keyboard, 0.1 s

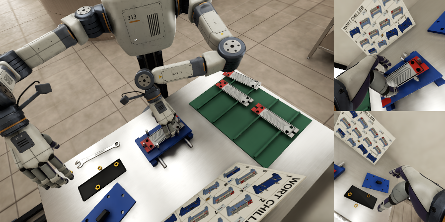R -346 453 168, 0 100 0, 60 0 -80, 96, tips 15 -12 123, 21 106 124, 4 106 125, -13 107 122, -28 104 102. L -81 639 363, 0 100 0, -56 0 83, 70, tips 15 -4 125, 24 -90 126, 7 -89 126, -10 -41 64, -22 -40 59. Base. Camera 745, -9 82 57, 99 10 0

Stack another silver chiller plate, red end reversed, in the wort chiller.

L> d23 r4 w16 e6
